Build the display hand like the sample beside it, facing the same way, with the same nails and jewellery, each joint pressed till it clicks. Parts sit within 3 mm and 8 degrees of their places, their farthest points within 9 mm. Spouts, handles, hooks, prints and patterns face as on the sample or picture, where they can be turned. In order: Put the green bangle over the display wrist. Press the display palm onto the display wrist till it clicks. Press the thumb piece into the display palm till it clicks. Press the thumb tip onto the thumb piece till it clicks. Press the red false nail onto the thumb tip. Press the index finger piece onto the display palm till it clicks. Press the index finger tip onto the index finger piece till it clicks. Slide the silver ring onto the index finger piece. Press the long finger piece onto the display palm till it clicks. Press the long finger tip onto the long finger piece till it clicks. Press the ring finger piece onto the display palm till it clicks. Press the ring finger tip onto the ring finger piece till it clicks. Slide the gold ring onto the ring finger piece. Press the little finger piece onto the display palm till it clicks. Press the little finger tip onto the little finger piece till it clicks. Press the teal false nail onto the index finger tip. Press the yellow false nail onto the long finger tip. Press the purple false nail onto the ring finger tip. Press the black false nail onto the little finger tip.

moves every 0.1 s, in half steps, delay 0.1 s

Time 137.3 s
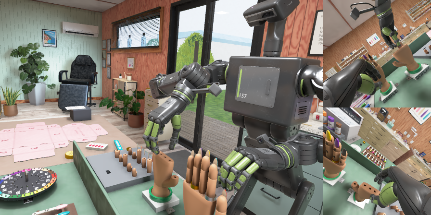C512 R504556386500600498415499447038t515520624i524574625m506573625r490540566l478539560e500525472 L541567365436574479570567523008t515464624i521442625m504442625r488442622l472440609e656533344

Rt501475500i494527499m499473463
Rt501475497i495522496m501481456
Ri495513497m501493472
Rm501499487
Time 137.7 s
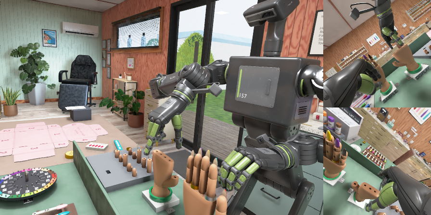C512 R504556386500600498415499447065t515493624i518602625m506544581r490540566l478539560e500525472 L541567365436574479570567523008t515464624i521442625m504442625r488442622l472440609e656533344

hold
hold
hold
R498486506t500517502i500482502
R495476511500498500500i500481502
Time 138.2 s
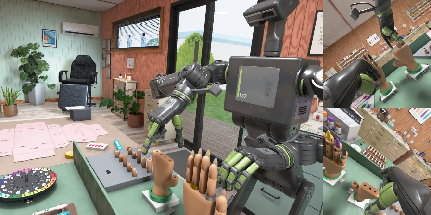C512 R504556386500600498415499447072t515488623i515606623m506544575r490540566l478539560e500525472 L541567365436574479570567523008t515464624i521442625m504442625r488442622l472440609e656533344

R486482523500496500500t500514501i500485501
R473500538500494500500t500510500i500488500
R461516554500492500500t500510500i500488500e477504564
R452526566500488500500t500512500i500488500
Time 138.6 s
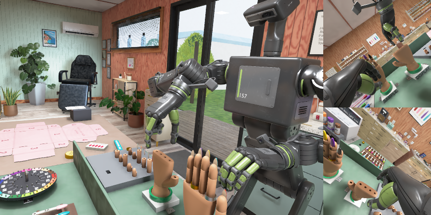C512 R501554390500600499417499444043t515506625i515584625m506544575r490540566l478539560e497524477 L542567364436574479570567523008t515464624i521442625m504442625r488442622l472440609e656533344

R447530575500486500500t500510500i500493500
R444532578500486500500t500509500i500495500
R444532580502486501500t500500499i500496499
R444532578502486501500t501511498i502484497m500500498r500500498l501501498
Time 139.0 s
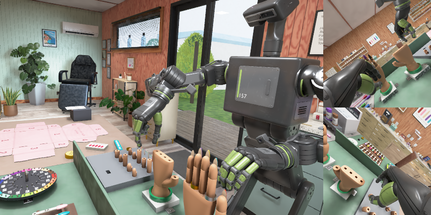C512 R490560405500600499423500437024t515519625i515573626m506544575r490540566l478539560e493527496 L541566365436574479570567523008t515464624i521442625m504442625r488442622l472440609e656533344

R442534578500486500500t500504499i500496499m500500499r500499500l501500500
R442534578500486500500t500515497i501489497m500500498r500500498l500500499e509498591
R442534580499488502500t499498501i499507502m500500501r500500501l500500501e512492586
R442532578501488502500i499507502
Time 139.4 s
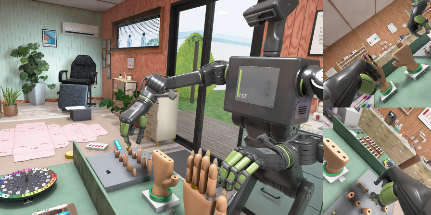C512 R477568421501600499430500429011t516528623i516563623m506544573r490540565l479539559e494528516 L541566365436574479570567523008t515464624i521442625m504442625r488442622l472440609e656533344

R447532575502486501500
R451528568500488500500
R461528554500492500500
R474530537500494500500
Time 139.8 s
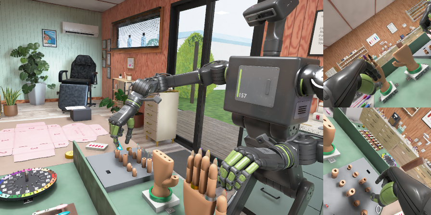C512 R466575437500600500437500423017t515524625i515569625m506544574r490540566l479539559e497527531 L541567365436574479570567523008t515464624i521442625m504442625r488442622l472440609e656533344

R487538519
R496544507
R502538501
R502524499
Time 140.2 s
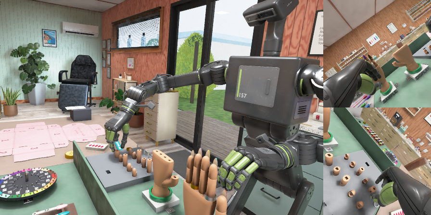C512 R461584442501600500439500421018t515524625i515569625m506544574r490540566l479539559e499528535 L541567365436574479570567523008t515464624i521442625m504442625r488442622l472440609e656533344

R502510501
hold
hold
R502498501
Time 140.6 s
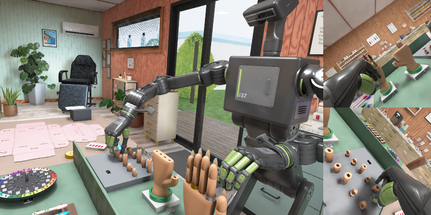C512 R462587442500600500439500421018t515524625i515569625m506544574r490540566l479539559e500530534 L541566365436574479570567523008t515464624i521442625m504442625r488442622l472440609e656533344

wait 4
R502498499
hold
hold
hold
Rt500506500i499495500
R501498502
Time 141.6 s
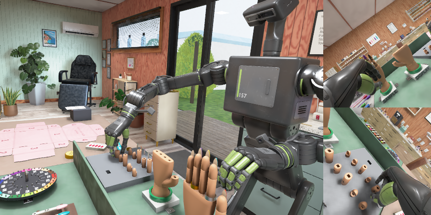C512 R462587441501600500439500421018t515524625i515569625m506544574r490540566l479539559e499530534 L541567365436574479570567523008t515464624i521442625m504442625r488442622l472440609e656533344

Rt500506500i500494500
Rt500505500i501494500
Rt500505500i501494500
Rt500505500i501494500
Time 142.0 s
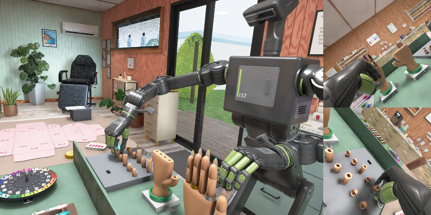C512 R462587441500600500439500421007t515531625i515562626m506544574r490540566l479539559e500530534 L541566365436574479570567523008t515464624i521442625m504442625r488442622l472440609e656533344

Rt500504499i500496499
Rt501508497i501492497m500500498r500500498l500500498
Rt501511496i501489496m500500497r500500497
Rm500500497r500500497l501500497
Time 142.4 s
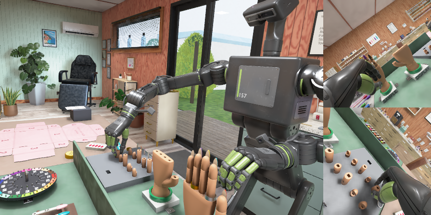C512 R462587441500600500439500421005t515532624i515560626m506544573r490540565l479539558e500530534 L541567365436574479570567523008t515464624i521442625m504442625r488442622l472440609e656533344

R502490501t501512497i502489497m500500497r500500497
R502478501i502488496m500500497r500500497l501501498
R502456499m500500497r500500497l501500498
R505432495m500500497r500500497l500500498
